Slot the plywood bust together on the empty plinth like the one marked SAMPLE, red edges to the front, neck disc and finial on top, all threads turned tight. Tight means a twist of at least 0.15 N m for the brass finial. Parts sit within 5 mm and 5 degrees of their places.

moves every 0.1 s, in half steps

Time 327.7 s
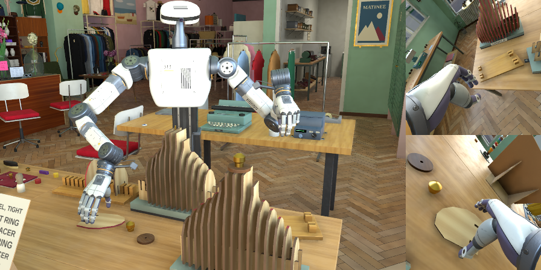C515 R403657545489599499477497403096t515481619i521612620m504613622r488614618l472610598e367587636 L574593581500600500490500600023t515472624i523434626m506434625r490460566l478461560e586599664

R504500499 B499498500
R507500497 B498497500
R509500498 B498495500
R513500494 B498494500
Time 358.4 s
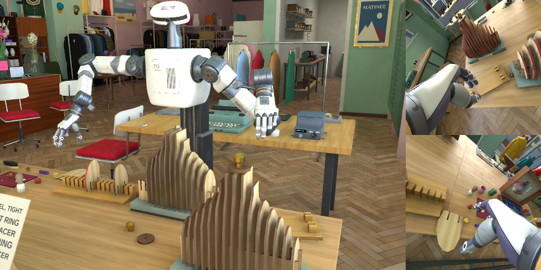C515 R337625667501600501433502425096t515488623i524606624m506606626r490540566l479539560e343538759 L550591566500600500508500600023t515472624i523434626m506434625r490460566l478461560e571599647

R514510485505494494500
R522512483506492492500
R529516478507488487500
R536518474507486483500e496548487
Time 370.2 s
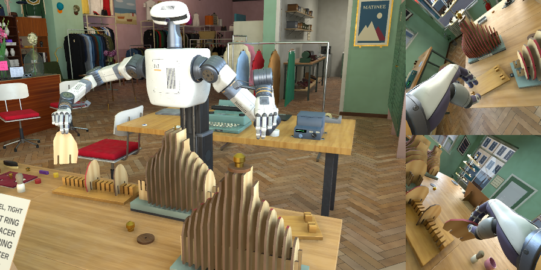C515 R343606644510586450517449415002t516540623i522558624m505557622r490540566l479539559e350556766 L550591566500600500508500600023t515472624i523434626m506434625r490460566l478461560e571599647

R507484470509480501500e463470455
R505486477507484502500e475484466
R506486479505484503500e482502470
R506484473507480502500e487534466
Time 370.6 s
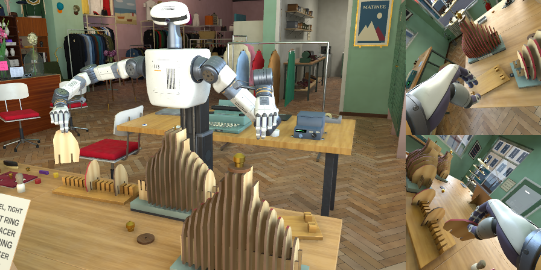C515 R344603639514589457529454416002t516540623i522558624m505557622r490540566l479539559e344552758 L550591566500600500508500600023t515472624i523434626m506434625r490460566l478461560e571599647

R507480464509476503500e490562455
R508480460510476505500
R509482462510478505500
R507484470508482504500
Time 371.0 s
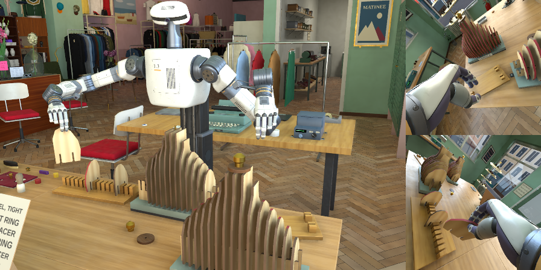C515 R346600632518592466543461419002t516540623i522558624m505557622r490540566l479539559e341563748 L550591566500600500508500600023t515472624i523434626m506434625r490460566l478461560e571599647

R505488482505488503500
R502494493
R501498497
hold
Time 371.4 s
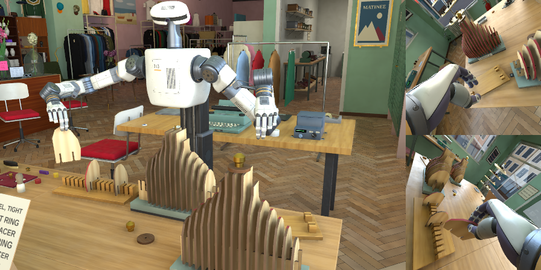C515 R346599631519593468547463420002t516540623i522558624m505557622r490540566l479539559e341566743 L550591566500600500508500600023t515472624i523434626m506434625r490460566l478461560e571599647

hold
R503496497500498500500
R508492493503496501500
R518482484506492505500
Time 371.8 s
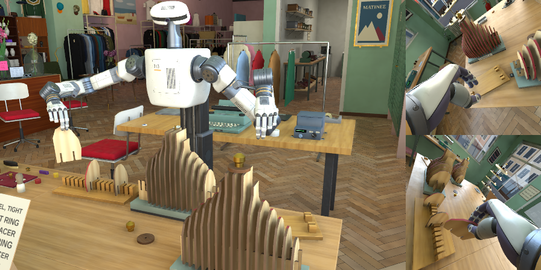C515 R347598630519593469548464420002t516540623i522558624m505557622r490540566l479539559e340567742 L550591566500600500508500600023t515472624i523434626m506434625r490460566l478461560e571599647

R527472473508488506500
R542462459511484509500
R553454450516480510500
R568452443516476512500
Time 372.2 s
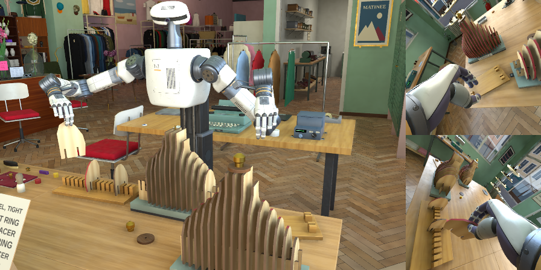C515 R356590622516597480560474424002t516540623i522558624m505557622r490540566l479539559e338569730 L550591566500600500508500600023t515472624i523434626m506434625r490460566l478461560e571599647

R575454440514474512500
R582462442512474511500
R587468445509476510500
R592480448509478508500
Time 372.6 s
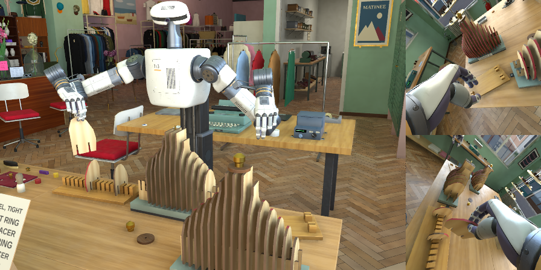C515 R373583611511599490574485434002t516540623i522558624m505557622r490540566l479539559e337570706 L550591566500600500508500600023t515472624i523434626m506434625r490460566l478461560e571599647

R595488449506478506500e517494402
R597496450504478505500
R596500453502480506500
R599506456503480503500
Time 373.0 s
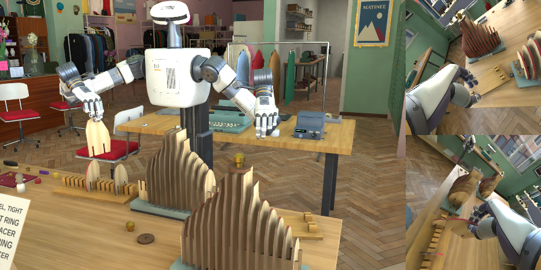C515 R392582601508600495583491446002t516540623i522558624m505557622r490540566l479539559e342570687 L550591566500600500508500600023t515472624i523434626m506434625r490460566l478461560e571599647

R601506455501480504500
R599510456501482504500
R599512456501484502500
R597518456501484502500
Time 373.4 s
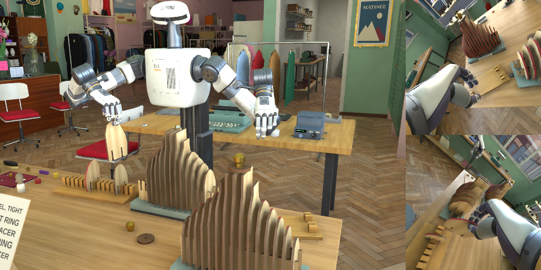C515 R413585592506600497590493457002t516540623i522558624m505557622r490540566l479539559e351570670 L550591566500600500508500600023t515472624i523434626m506434625r490460566l478461560e571599647

R598522458500484500500
R595528462500486500500
R593532462501488497500
R583536465501492497500e554506453
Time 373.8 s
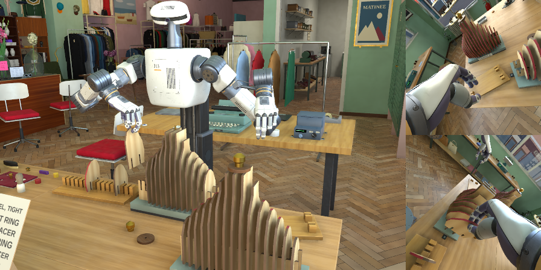C515 R432591584507600499594493465002t516540623i522558624m505557622r490540566l479539559e364572657 L550591566500600500508500600023t515472624i523434626m506434625r490460566l478461560e571599647

R574536470499494498500
R558532477498496501500
R543528484500496500500
R524518490
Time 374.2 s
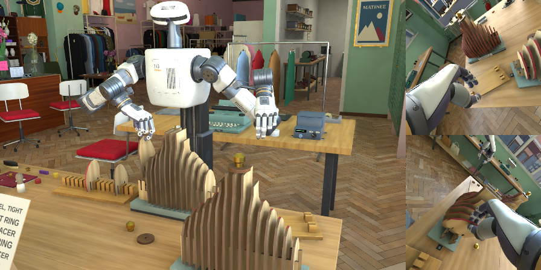C515 R443597580507600500595494468002t516540623i522558624m505557622r490540566l479539559e372573650 L550591566500600500508500600023t515472624i523434626m506434625r490460566l478461560e571599647

R511512494
R503504497
hold
hold
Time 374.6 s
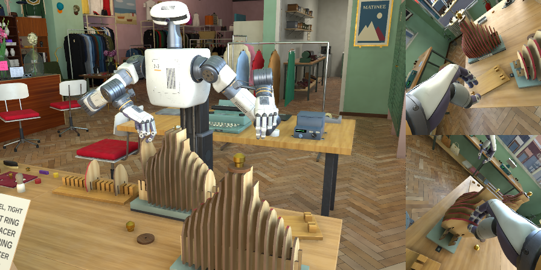C515 R443598579507600500595493468002t516540623i522558624m505557622r490540566l479539559e374574650 L550591566500600500508500600023t515472624i523434626m506434625r490460566l478461560e571599647

hold
hold
R500500500
R502502499
